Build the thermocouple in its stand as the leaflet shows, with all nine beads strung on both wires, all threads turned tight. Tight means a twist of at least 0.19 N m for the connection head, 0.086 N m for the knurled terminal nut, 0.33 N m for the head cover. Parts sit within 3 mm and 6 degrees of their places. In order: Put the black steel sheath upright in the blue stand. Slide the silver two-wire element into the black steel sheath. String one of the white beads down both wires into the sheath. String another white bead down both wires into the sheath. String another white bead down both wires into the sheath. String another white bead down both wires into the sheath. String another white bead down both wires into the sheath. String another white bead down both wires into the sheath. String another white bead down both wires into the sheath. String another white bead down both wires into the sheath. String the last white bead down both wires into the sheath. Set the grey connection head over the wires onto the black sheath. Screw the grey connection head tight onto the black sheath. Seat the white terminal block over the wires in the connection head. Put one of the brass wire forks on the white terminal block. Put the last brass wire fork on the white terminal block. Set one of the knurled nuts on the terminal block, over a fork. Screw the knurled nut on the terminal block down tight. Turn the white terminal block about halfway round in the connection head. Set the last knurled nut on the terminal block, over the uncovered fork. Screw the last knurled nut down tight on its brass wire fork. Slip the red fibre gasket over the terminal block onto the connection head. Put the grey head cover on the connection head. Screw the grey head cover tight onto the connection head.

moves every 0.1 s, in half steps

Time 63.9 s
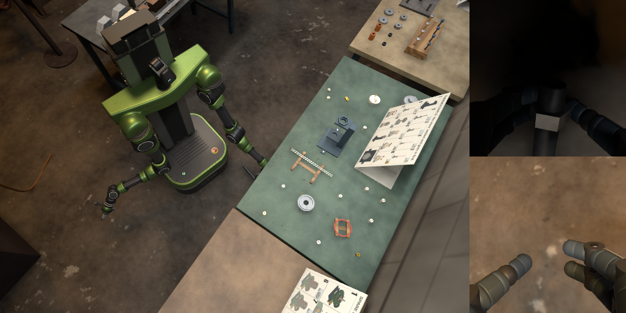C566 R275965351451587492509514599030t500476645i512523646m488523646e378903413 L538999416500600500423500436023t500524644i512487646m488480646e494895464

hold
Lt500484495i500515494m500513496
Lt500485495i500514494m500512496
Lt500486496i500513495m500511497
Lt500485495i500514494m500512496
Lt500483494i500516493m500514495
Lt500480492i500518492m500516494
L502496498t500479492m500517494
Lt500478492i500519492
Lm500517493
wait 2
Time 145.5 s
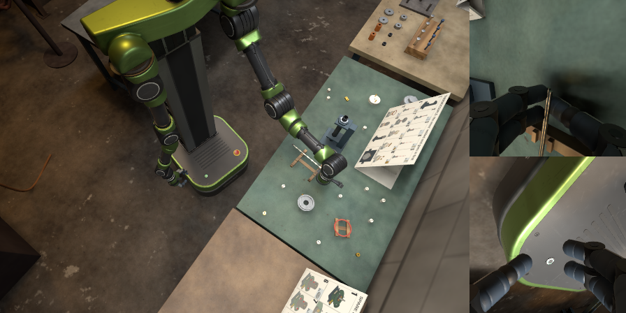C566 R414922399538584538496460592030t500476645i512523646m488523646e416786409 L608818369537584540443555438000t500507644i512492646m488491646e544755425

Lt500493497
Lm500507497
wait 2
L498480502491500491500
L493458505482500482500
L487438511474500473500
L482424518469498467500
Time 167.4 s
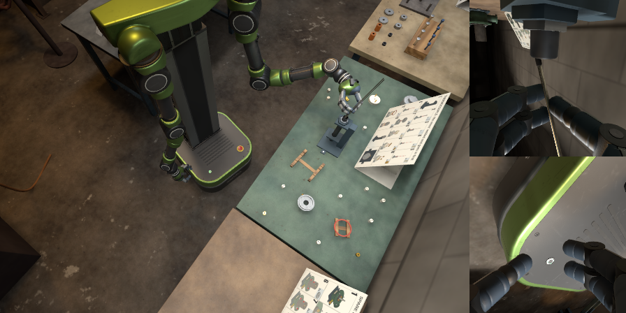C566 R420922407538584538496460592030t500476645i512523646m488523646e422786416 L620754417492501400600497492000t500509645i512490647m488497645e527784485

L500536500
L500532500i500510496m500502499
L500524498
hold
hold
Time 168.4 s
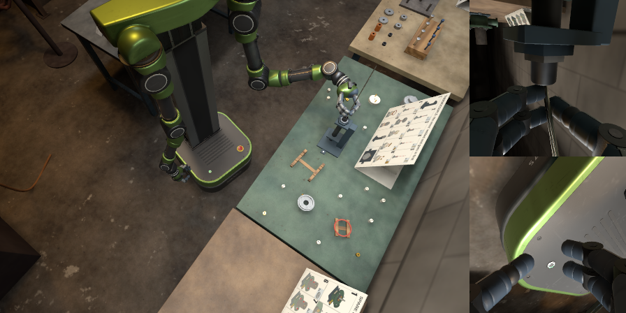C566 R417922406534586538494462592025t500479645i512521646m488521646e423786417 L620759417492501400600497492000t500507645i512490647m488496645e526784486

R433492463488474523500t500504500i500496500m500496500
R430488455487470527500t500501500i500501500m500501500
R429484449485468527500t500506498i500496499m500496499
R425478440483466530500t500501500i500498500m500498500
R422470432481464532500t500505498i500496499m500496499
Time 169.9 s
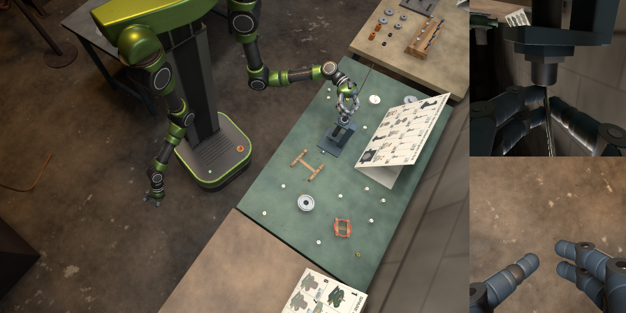C566 R375884348446582482436474572016t500483645i512515647m488515647e432785431 L620759417492501400600497492000t500506644i512490646m488496645e526785486

R517350367468448543500
R529346372468450543500
R544344382468450543500
R553342389468452541500
R566340398468454541500
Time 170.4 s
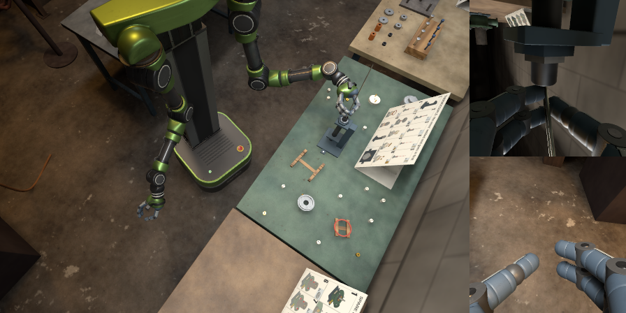C566 R380854323438558448423467555016t500483645i512515647m488515647e430784436 L620759417492501400600497492000t500506644i512490646m488496645e526785486

R574338405466454541500
R585338414466454541500
R592338423466456539500
R601338433466458539500
R608338444464458539500
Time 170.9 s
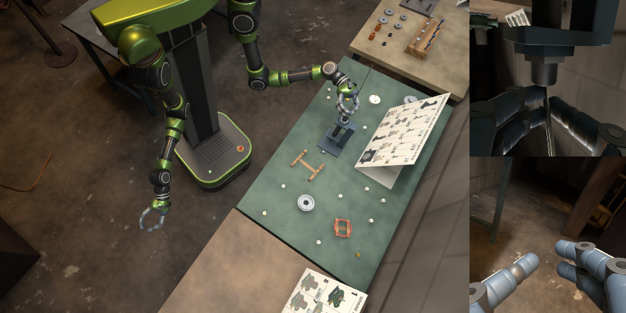C566 R399817302449522417420453537016t500483645i512515647m488515647e426784439 L620759417492501400600497492000t500506644i512490646m488496645e526785486

R615340455464458539500
R620342465462458539500
R625344476462460539500
R630346487460460538500
R635350497460462538500
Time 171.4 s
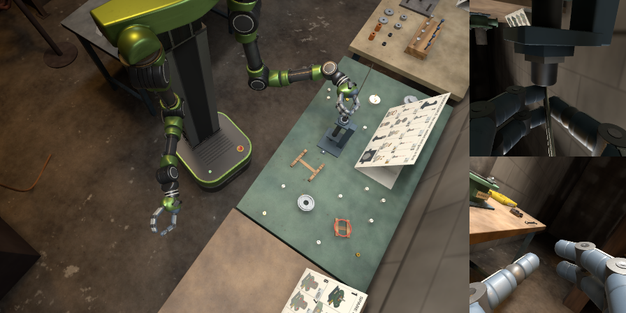C566 R424783294474487404426440529016t500483645i512515647m488515647e422784439 L620759417492501400600497492000t500506644i512490646m488496645e526785486

R638354505460462536500 Lt500494498i500512496m500502500
R643358516458462536500
R644362526456464538500
R647368536454464538500
R650372547454464538500
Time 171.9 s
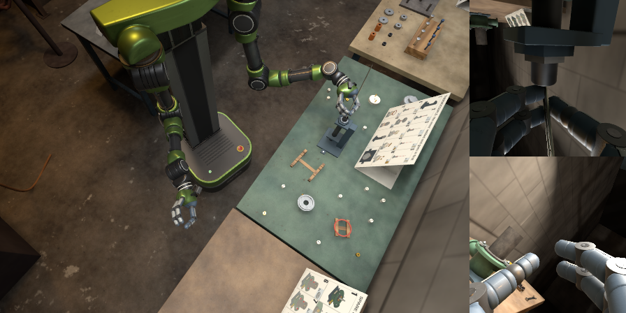C566 R451755297503459409435430530016t500483645i512515647m488515647e418785434 L620759417492501400600497492000t500506645i512490646m488495646e526785486

R653380555452464538500
R657388563452466538500
R658396572450466537500
R659404580448468537500
R660414586446468537500
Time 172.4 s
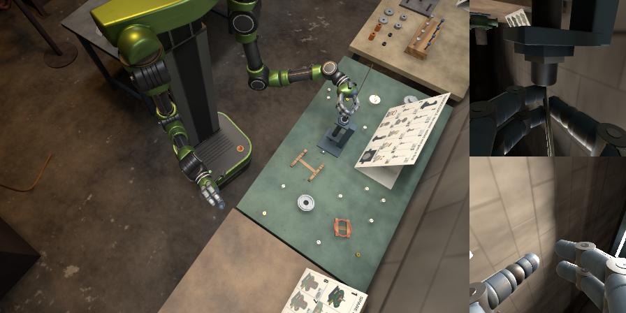C566 R488729312540435435447426542016t500483645i512515647m488515647e419786425 L620759417492501400600497492000t500506645i512489647m488495646e526785486

R664424590446468537500
R666434594444468537500
R667444599444470537500
R669454603442470537500
R671464605442472535500
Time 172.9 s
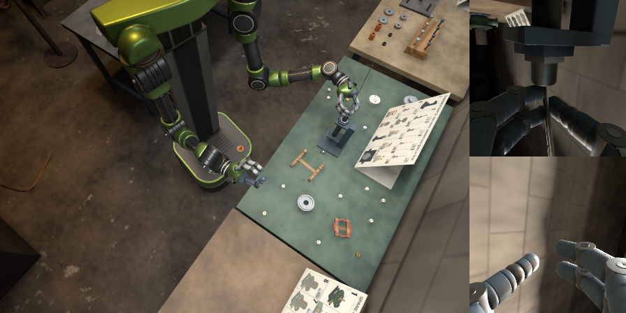C566 R523715332567431474455433559016t500483645i512515647m488515647e428786412 L620759417492501400600497492000t500506645i512489647m488495646e526785486

R672474607442472535500
R672480607444472535500
R672488609444472535500
R672492609444474535500
R672498613443474533500
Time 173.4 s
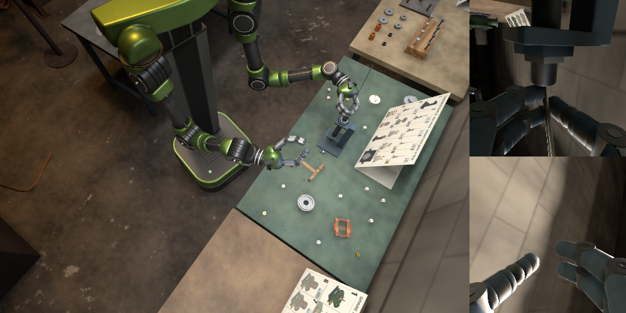C566 R559711355584447514456450575016t500483645i512516647m488515647e447782401 L620759417492501400600497492000t500506645i512489647m488495646e526785486

R670500615443472533500
R667504619443472533500
R665504623443470533500
R662504628440470534500
R656502632440468534500
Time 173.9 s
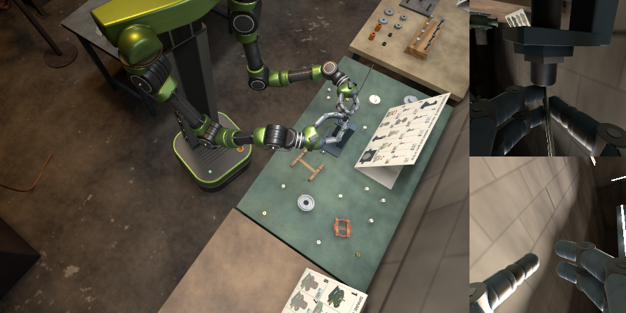C566 R594712381586479547449472581016t500483645i512516647m488515647e473769396 L620759417492501400600497492000t500506645i512489647m488495646e526785486

R645500637438466534500
R633498638438464534500
R614494634443464533500
R594490628445464531500
R571486615451466527500
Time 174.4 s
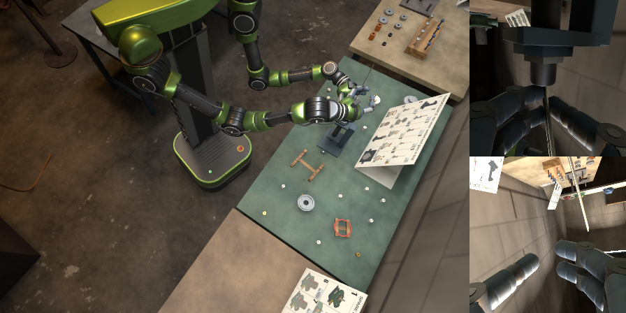C566 R621713410571522567433492574016t500483645i512516647m488515647e499746400 L620759417491501400600497491000t500506645i512489647m488495646e526785486

R552484604455468524500
R536484588462470520500
R523484573468474519500
R511488547479482512500
hold
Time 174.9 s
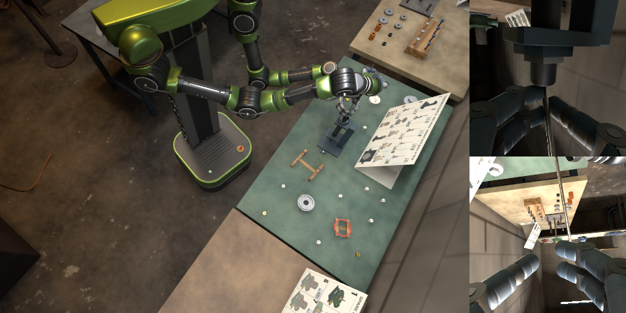C566 R629711428551549570419499559016t500483645i512516647m488515647e511724407 L620759417491501400600497491000t500506645i512489647m488495646e526785486

hold
hold
R498498500 Lt500496498i500513494
hold
R495502506498498500500t500496500i500505500m500505500
R492506515494494497500
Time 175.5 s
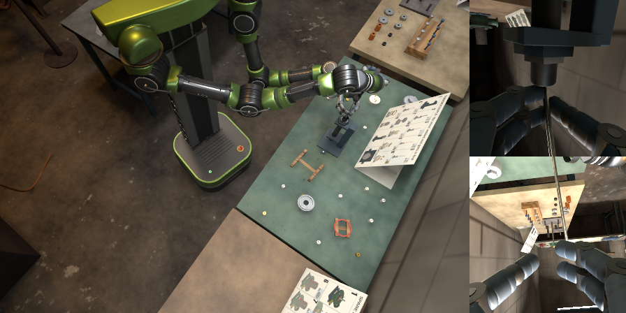C566 R629711429550551570418500558017t500482645i512516647m488516647e512723408 L620759417491501400600497491000t500506645i512489646m488496646e526785486

R489512527492490495500i500504500m500504500
R488518537490488495500
R492522541490488495500
R500522540
R507520535496494498500
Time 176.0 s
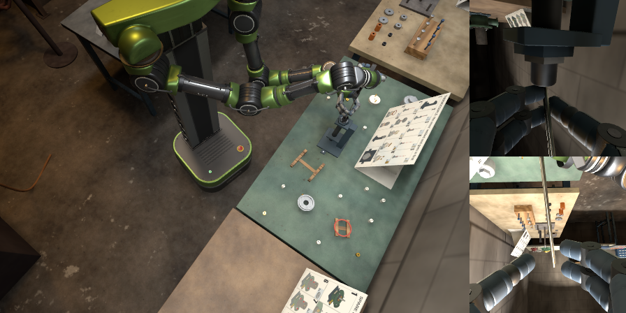C566 R628714435546554570415505552024t500479645i512520647m488520647e511725411 L620759417491501400600497491000t500506644i512489646m488496646e526785486

R509520527
R508514521
hold
hold
hold
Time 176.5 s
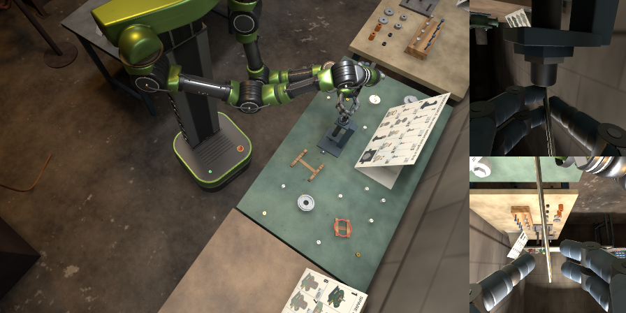C566 R630717440545555571414506550024t500479645i512520647m488520647e511725413 L620759417491501400600497491000t500506644i512489646m488496646e526785486

R498498500
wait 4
R498496498
hold
hold
hold
R496502502500500498500t500504500i500496500m500496500
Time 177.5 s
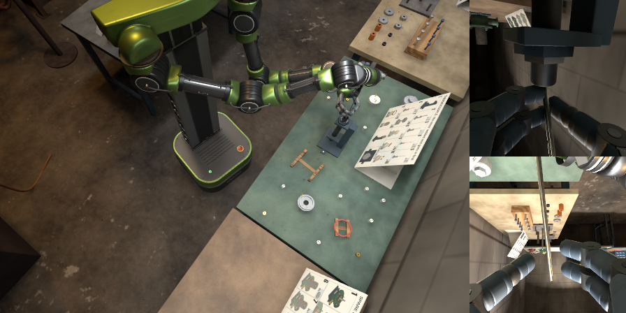C566 R630717440545554571414506550024t500479645i512520647m488520647e511724413 L620759417491501400600497491000t500506644i512489646m488496646e526785486

R496504504t500503499i500498499m500498499
Rt500503500i500497500m500497500
Rt500504500i500495500m500495500
R496500500
Rt500504500i500495500m500495500
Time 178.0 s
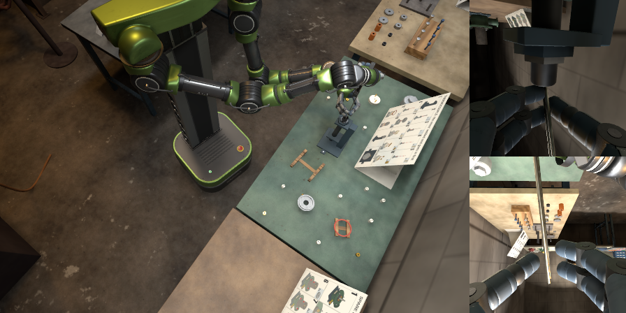C566 R630718441546554571414507550014t500484645i512515647m488515647e511726413 L620759417491501400600497491000t500506644i512489646m488496646e526785486

Rt500504500i500495500m500495500
Rt500504500i500495500m500495500
Rt500504500i500495500m500495500
Rt500504500i500495500m500495500
Rt500504500i500495500m500495500
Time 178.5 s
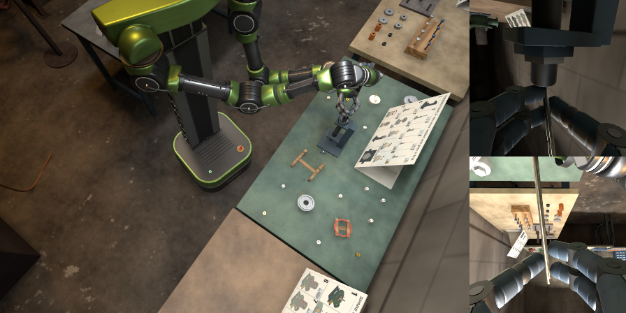C566 R630718440546554571414507550003t500489645i512509647m488509647e511726413 L620759417491501400600497491000t500506644i512489646m488496646e526785486

Rt500501500i500499500m500499500
Rt500504498i500497498m500497498
Rt500507496i500495497m500495497
Rt500509495i500493496m500493496
Rt500508496
Rt500508497i500493497m500493497
